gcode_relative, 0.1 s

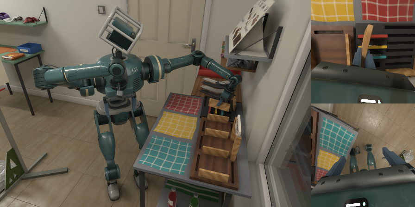R 403 -105 1101, 0 0 -100, 0 -100 0, 110. L 254 611 885, -27 -20 -94, -58 81 0, 11. Base. Camera 1184 -295 1629, -77 36 -52, 41 91 2

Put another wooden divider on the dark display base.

T2 G91 G1 X4.1 Y-3.4 Z0.3 A-0.1 B0.0 C4.2 S0.2
